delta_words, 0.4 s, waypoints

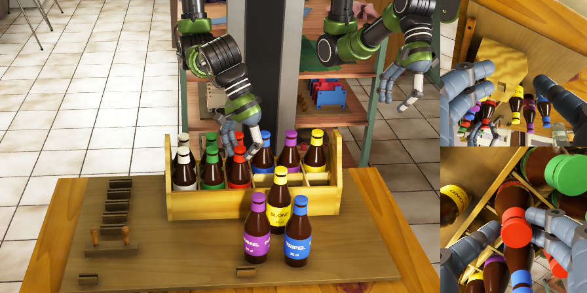R 49 664 1101, -2 100 2, -75 -3 66, 23, tips 0 -20 144, 12 20 146, -12 20 146. L 421 575 1190, -31 94 -14, 41 0 -91, 39, tips 0 29 145, 12 -27 146, -12 -27 146. Base. Camera 1599, 0 51 86, 100 0 0

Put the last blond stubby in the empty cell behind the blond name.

R right 17 up 45 near 15 tipright 1 open 16t500492501i500509500m500508500 L right 0 close 1t500500500i500500500m500500500 B500500500
